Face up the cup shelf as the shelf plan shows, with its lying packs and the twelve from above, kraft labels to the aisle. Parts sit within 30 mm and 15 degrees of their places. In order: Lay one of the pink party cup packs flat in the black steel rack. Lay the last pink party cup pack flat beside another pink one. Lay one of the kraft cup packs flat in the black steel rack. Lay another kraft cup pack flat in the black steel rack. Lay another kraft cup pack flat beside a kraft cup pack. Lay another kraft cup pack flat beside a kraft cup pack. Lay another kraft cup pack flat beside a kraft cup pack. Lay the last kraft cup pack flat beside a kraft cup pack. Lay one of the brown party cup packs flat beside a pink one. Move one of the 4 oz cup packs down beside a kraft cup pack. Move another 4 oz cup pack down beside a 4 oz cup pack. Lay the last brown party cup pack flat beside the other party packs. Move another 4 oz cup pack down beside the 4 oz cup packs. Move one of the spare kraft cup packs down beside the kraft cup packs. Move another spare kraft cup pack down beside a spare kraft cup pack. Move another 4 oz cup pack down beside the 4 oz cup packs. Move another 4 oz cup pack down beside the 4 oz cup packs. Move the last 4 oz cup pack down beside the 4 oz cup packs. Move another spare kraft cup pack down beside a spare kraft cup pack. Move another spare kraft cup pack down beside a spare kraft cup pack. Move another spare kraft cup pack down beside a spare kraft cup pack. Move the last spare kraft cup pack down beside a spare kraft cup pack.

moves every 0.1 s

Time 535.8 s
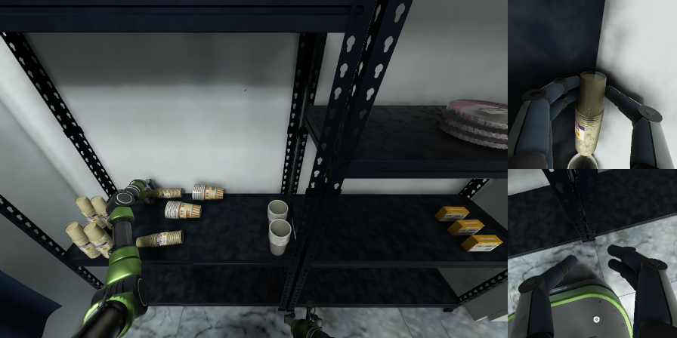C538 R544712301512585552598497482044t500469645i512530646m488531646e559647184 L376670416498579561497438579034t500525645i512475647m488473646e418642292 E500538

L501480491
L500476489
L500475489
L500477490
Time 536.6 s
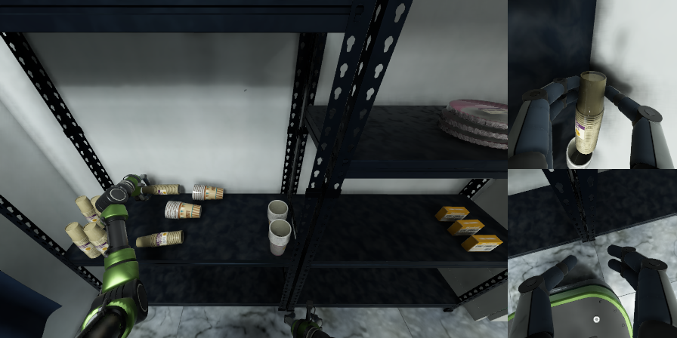C538 R544712301512585552598497482044t500469645i512530646m488531646e559647184 L376659411498579561497438579034t500525645i512475646m488473647e418644289 E500538

hold
hold
L499494496499500505500
L497489493498499511500
L496484490497498517500
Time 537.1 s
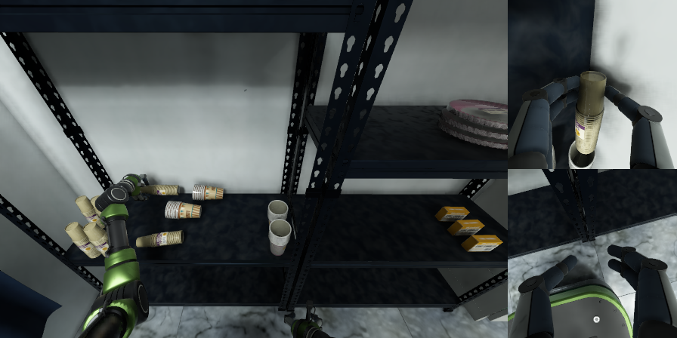C538 R544712301512585552598497482044t500469645i512530646m488531646e559647184 L376658410494579561500439579034t500525645i512475646m488473647e419644289 E500538

L495481490497496520500
L495479489496495522500
L495479489496495523500
L495478488495495524500
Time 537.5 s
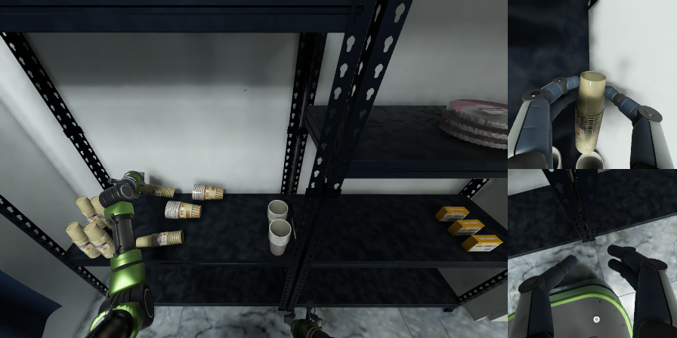C538 R544712301512585552598497482044t500469645i512530646m488531646e559647184 L373652407471577556511444582034t500525645i512475646m488473647e422646287 E500538

L497478488495494524500
L498478486495494524500
L500479485495494523500
L501480483495494523500
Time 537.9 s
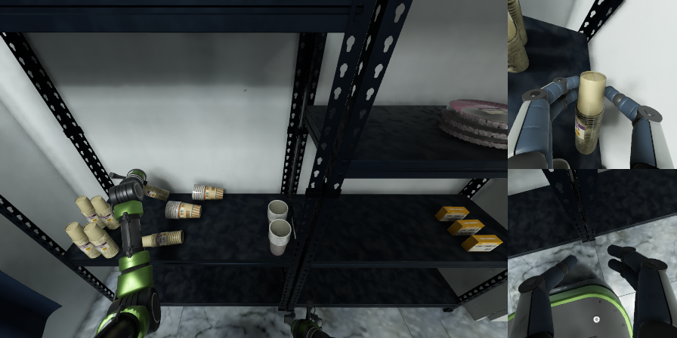C538 R544712301512585552598497482044t500469645i512530646m488531646e559647184 L371644402445568548520455587034t500525645i512475646m488473647e427648286 E500538

L502481482495493523500
L502484481494493523500
L503485480494493523500
L503487479494493523500
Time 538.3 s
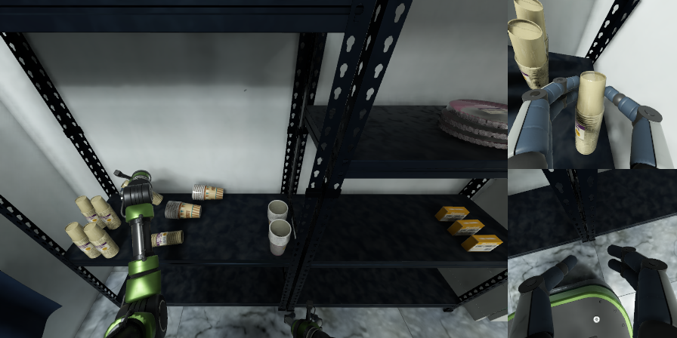C538 R544712301512585552598497482044t500469645i512530646m488531646e559647184 L371638395425553539524467591034t500525645i512475646m488473647e431651283 E500538

L503489478494493523500
L503491478494493523500
L503493477494493523500
L504495476494493523500
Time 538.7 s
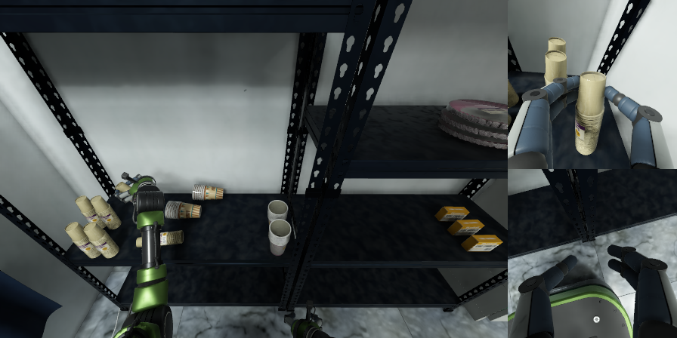C538 R544712301512585552598497482044t500469645i512530646m488531646e559647184 L372635388410533530524480595034t500525645i512475646m488473646e436654278 E500538

L503497476493493523500
L503500475493493522500
L502503476493494521500
L502505478494495518500
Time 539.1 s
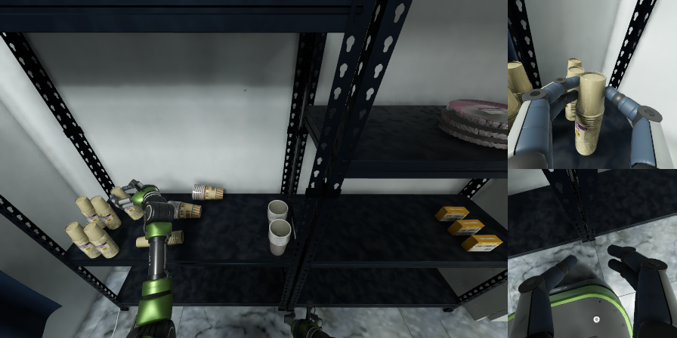C538 R544712301512585552598497482044t500469645i512530646m488531646e559647184 L372635380403511521520493598034t500525645i512475646m488473646e439658272 E500538

L502506482495496515500
L501505488
L501503493498498505500
L500501497
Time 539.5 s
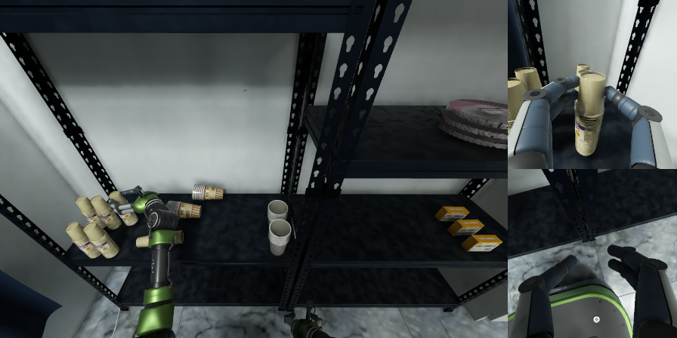C538 R544712301512585552598497482044t500469645i512530646m488531646e559647184 L373636376402502518518499598034t500525645i512475646m488473646e440659267 E500538

hold
hold
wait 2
L496503499
L492507499500501501500
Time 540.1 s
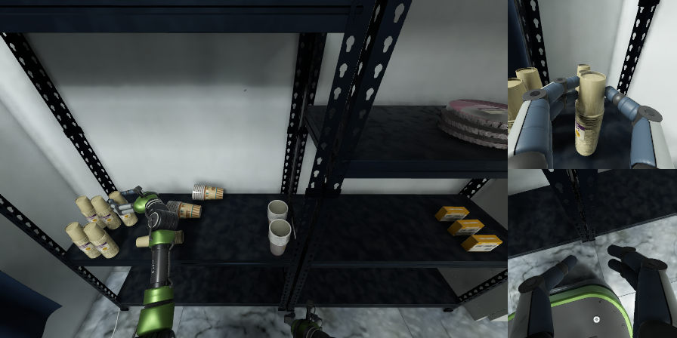C538 R544712301512585552598497482044t500469645i512530646m488531646e559647184 L372637376401501517517499599034t500525645i512475646m488473646e440659267 E500538

L488509499
L487509499
L489508499500500500500
L491508499
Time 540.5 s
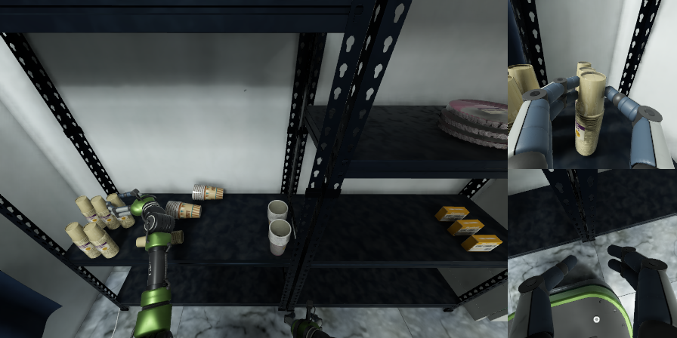C538 R544712301512585552598497482044t500469645i512530646m488531646e559647184 L368640376402501518518500598034t500525645i512475646m488473646e439659267 E500538

L495507499
L498506499t500490497i500509497m500510497
Lt500497499i500503499m500503499
L500501499t500501500i500499500m500499500
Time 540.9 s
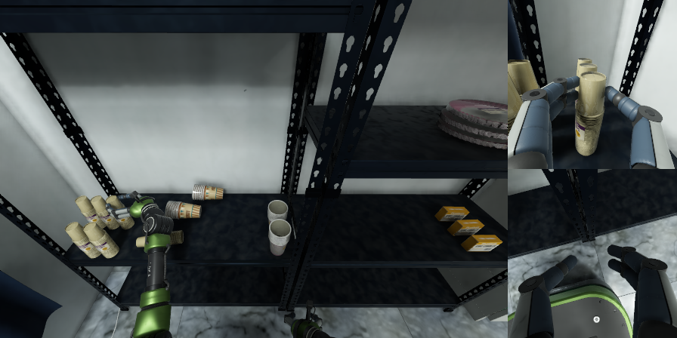C538 R544712301512585552598497482044t500469645i512530646m488531646e559647184 L367643376402501518518500598035t500526645i512475646m488473646e439659266 E500538

Lt500502500i500498500m500498500
Lt500503500i500497500m500497500
Lt500503500i500496500m500496500
Lt500503500
Li500497500m500499500
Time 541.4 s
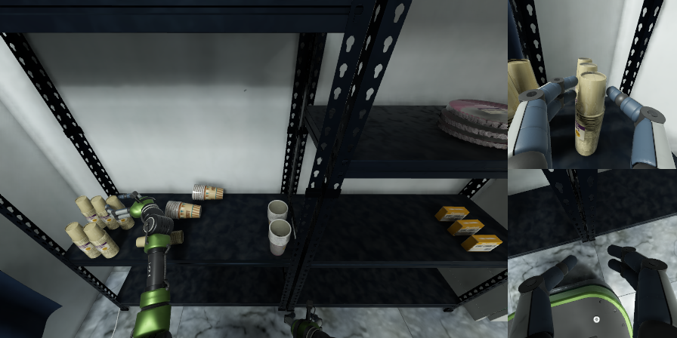C538 R544712301512585552598497482044t500469645i512530646m488531646e559647184 L367643376402501518518500598044t500530645i512470647m488468647e439659266 E500538

Lt500502500
hold
Lt500502501i500499500
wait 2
L507492498
L515484497
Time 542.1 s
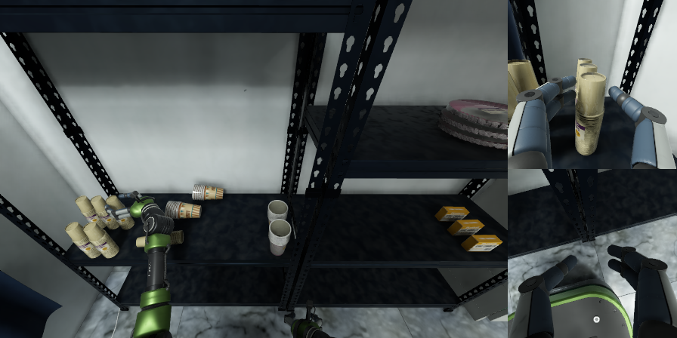C538 R544712301512585552598497482044t500469645i512530646m488531646e559647184 L368642375402501518518500598047t500533646i512469647m488469647e439659266 E500538

L525477494500500497500
L530475492501499493500t500501500i500499500m500499500
L528483490501498487500
L523493489501498481500
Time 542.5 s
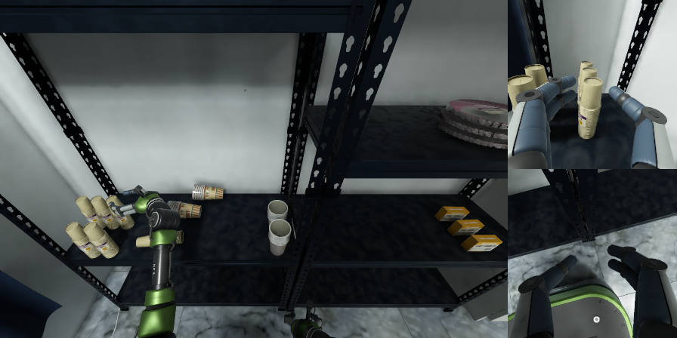C538 R544712301512585552598497482044t500469645i512530646m488531646e559647184 L376636373402508517517498599048t500533646i512468647m488468647e441660266 E500538

L517502488501498478500
L513506488502497476500
L511509488502497476500
L509510488502497475500
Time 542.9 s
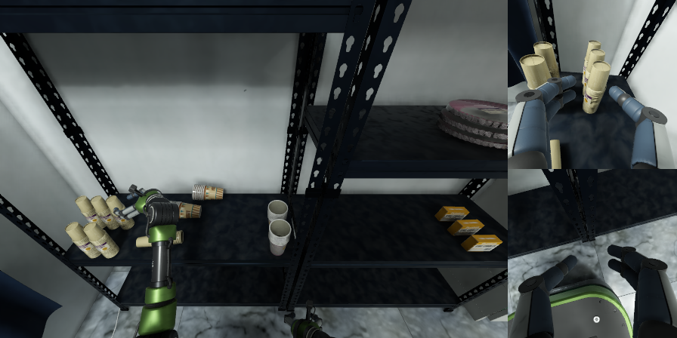C538 R544712301512585552598497482044t500469645i512530646m488531646e559647184 L382638369408536514512492599049t500534646i512468647m488468646e442659268 E500538

L508512488501498475500
L507512487501498475500
L507512487501498475500
L508511487501497475500
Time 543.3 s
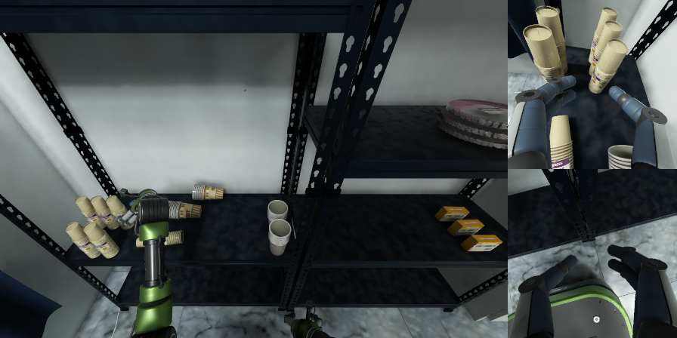C538 R544712301512585552598497482044t500469645i512530646m488531646e559647184 L384643365422561513507488599049t500534646i512468647m488468646e440659269 E500538

L508511487501497475500
L507511487501497476500
L507512487501498476500
L507512486501498475500
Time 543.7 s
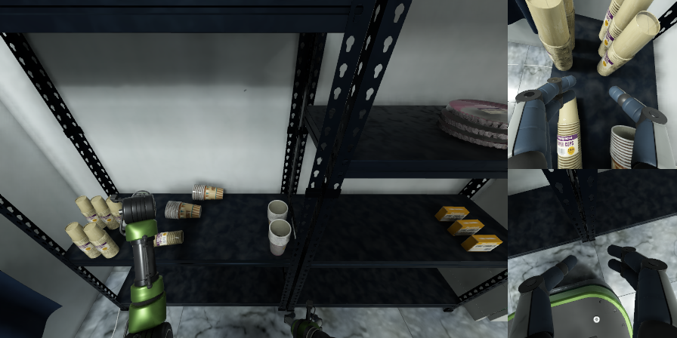C538 R544712301512585552598497482044t500469645i512530646m488531646e559647184 L387647361439578512501486599049t500534646i512468647m488468646e438658270 E500538

L507512486500498475500
L508511486500498475500
L508511486500497475500
L508511486500497475500
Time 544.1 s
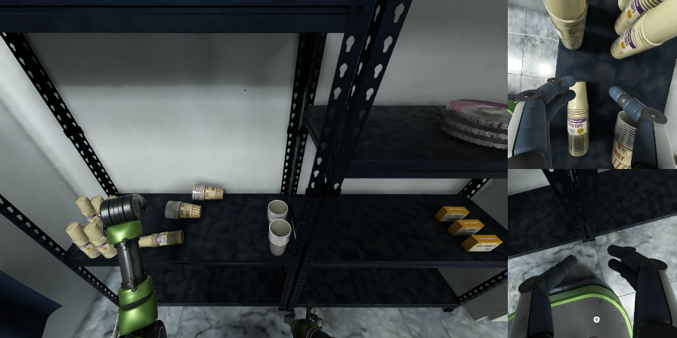C538 R544712301512585552598497482044t500469645i512530646m488531646e559647184 L390652357464593511494486599049t500534646i512468647m488468646e434657271 E500538

L507510486500497476500
L507509486500498477500
L507508488500498480500
L506507490500498484500
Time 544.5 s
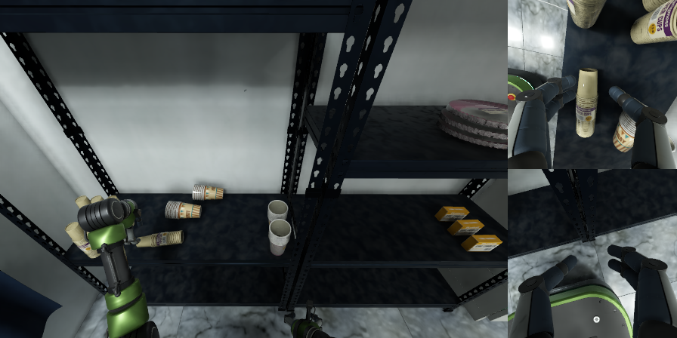C538 R544712301512585552598497482044t500469645i512530646m488531646e559647184 L394656352492599510487489599049t500534646i512468647m488468646e431657270 E500538

L504504494500499490500
L502502496
L501500498500500498500
hold
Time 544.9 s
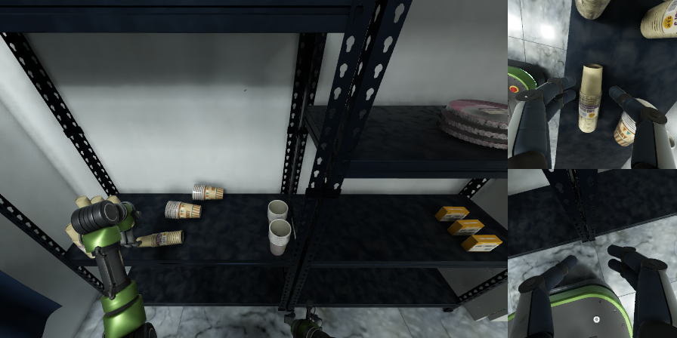C538 R544712301512585552598497482044t500469645i512530646m488531646e559647184 L394657351498599510486490598049t500534646i512468647m488468646e430657269 E500538

hold
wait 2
L500508501
L500516501501500500500
L500523502
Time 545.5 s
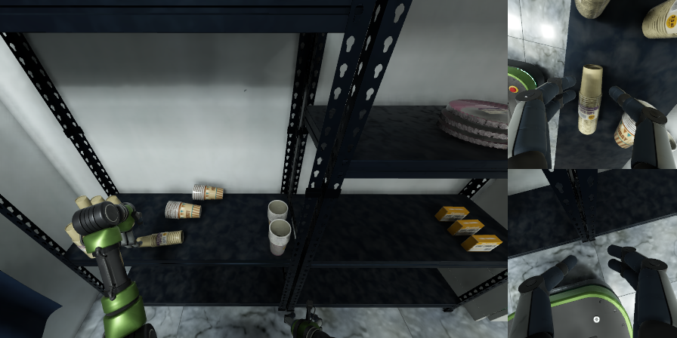C538 R544712301512585552598497482044t500469645i512530646m488531646e559647184 L394659351499599510486490598049t500534646i512468647m488468646e430658268 E500538

L500524502
L500523502
L500519501
L500516501
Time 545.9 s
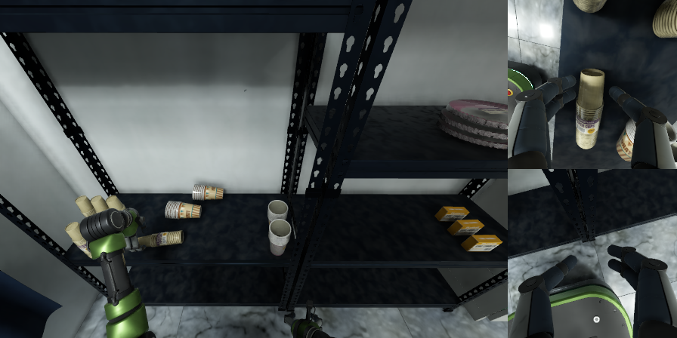C538 R544712301512585552598497482044t500469645i512530646m488531646e559647184 L394667352499599511486489598049t500534646i512468647m488468646e432659264 E500538

L500512500
L500507500
hold
hold
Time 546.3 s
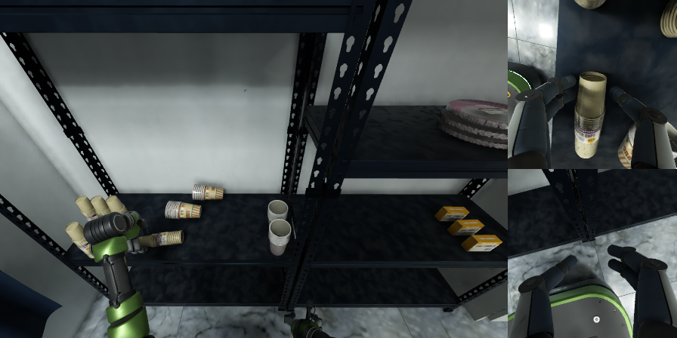C538 R544712301512585552598497482044t500469645i512530646m488531646e559647184 L394671352499599511486489598049t500534646i512468647m488468646e433660263 E500538

Lt500495500i500504500m500504500
Li500505500m500505500
Lt500494500
Lt500494500i500505500m500505500
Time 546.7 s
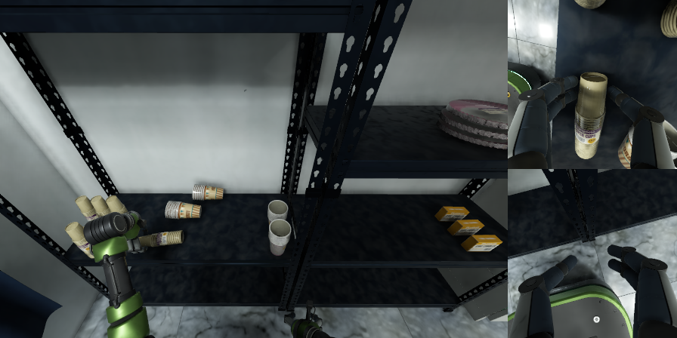C538 R544712301512585552598497482044t500469645i512530646m488531646e559647184 L394671352499599511486489598041t500529646i512472647m488471647e433660263 E500538

Lt500499500i500505500m500501500
Li500505500
Lt500495498i500502499m500503499
Lt500488496i500505498m500507498
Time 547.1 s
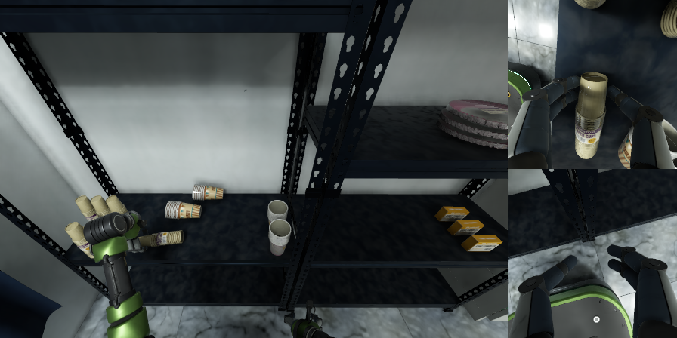C538 R544712301512585552598497482044t500469645i512530646m488531646e559647185 L394671352499599511486489598038t500529646i512475647m488472647e433660263 E500538

Lt500482494i500509497m500511497
Li500511497m500512497
Lt500485496i500512497m500513497
hold
Lt500487497
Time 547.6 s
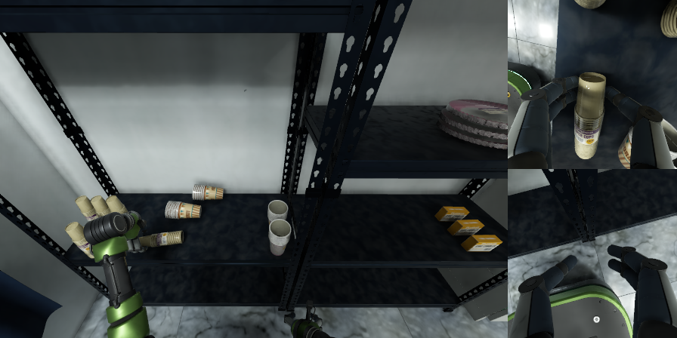C538 R544712301512585552598497482044t500469645i512530646m488531646e559647184 L394671352499599511486489598035t500525644i512474646m488472646e433660263 E500538

hold
hold
L501493500
L501487500
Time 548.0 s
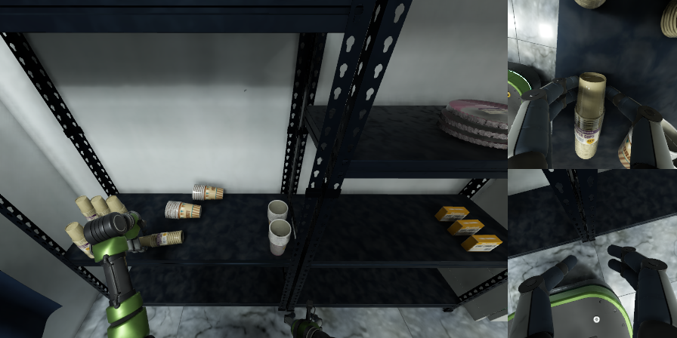C538 R544712301512585552598497482044t500469645i512530646m488531646e559647184 L394670352499599511486489598035t500525645i512474646m488472646e433660263 E500538

L500480500
L500477499
L500476499
L500478499
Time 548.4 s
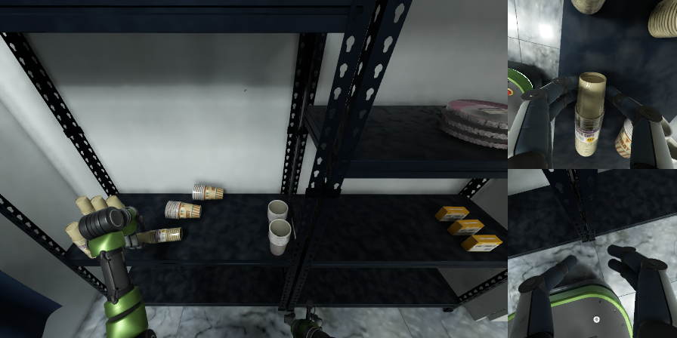C538 R544712301512585552598497482044t500469645i512530646m488531646e559647184 L394664352498599511486489598035t500525645i512474646m488472647e431659266 E500538

L500483500
hold
L501495499
hold
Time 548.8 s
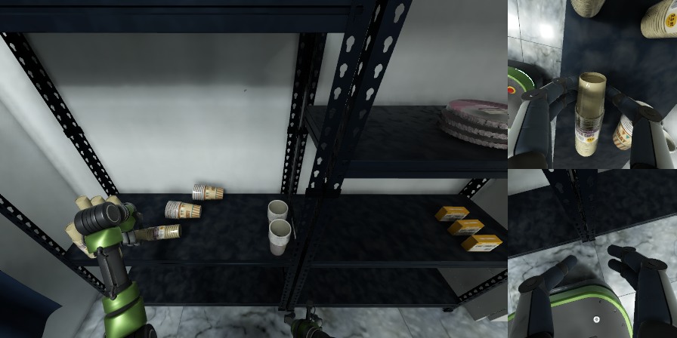C538 R544712301512585552598497482044t500469645i512530646m488531646e559647184 L394660352499599511486489598035t500525645i512474646m488472647e430658268 E500538

hold
hold
L498495501502503504500
L496492502504506508500
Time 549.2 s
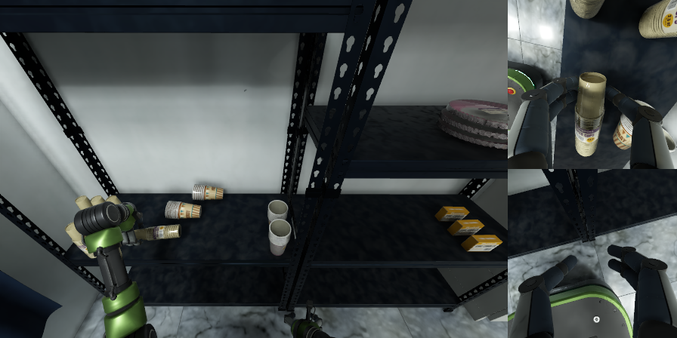C538 R544712301512585552598497482044t500469645i512530646m488531646e559647184 L394659352498599511486489598035t500525645i512474646m488472647e430658268 E500538

L494488504506509513500
L493486504508511516500
L493484505509512518500
L492484505509513519500
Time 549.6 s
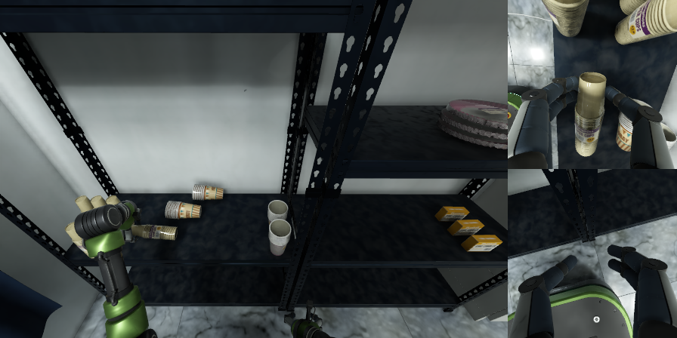C538 R544712301512585552598497482044t500469645i512530646m488531646e559647184 L391654355481596522503478598035t500525645i512474646m488472647e432659266 E500538

L492483506510513519500
L492484505510513519500
L492484505510513519500
L492484506509513519500
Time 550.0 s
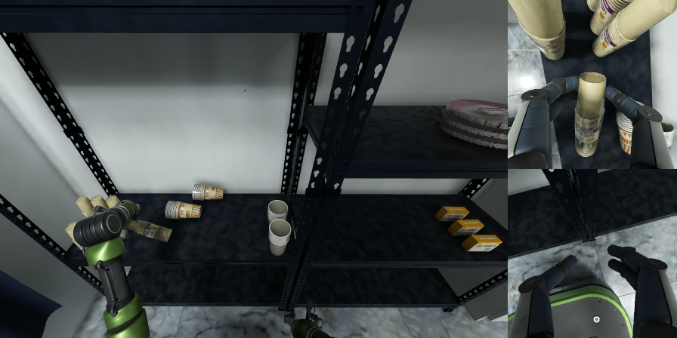C538 R544712301512585552598497482044t500469645i512530646m488531646e559647184 L388650357466588535521471593035t500525645i512474646m488472647e434660262 E500538

L492483506509513518500
L493483507510513518500
L493484507510513518500
L494485507510513519500
